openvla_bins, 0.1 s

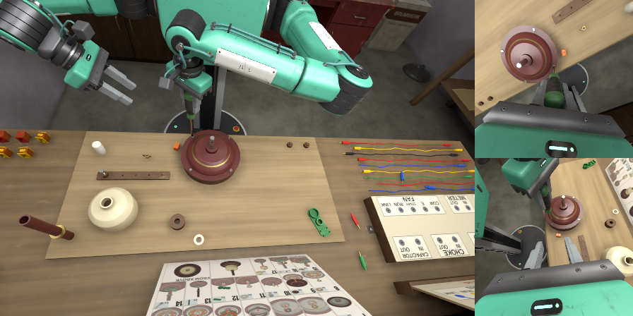R -280 -168 555, 56 38 74, 7 87 -49, 44. L -134 -153 627, -14 50 86, -81 -56 19, 29. Base. Camera 694, 15 -49 -86

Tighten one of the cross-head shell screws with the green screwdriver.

128 128 128 128 128 128 103 129 128 128 134 108 95 0 128 128 128
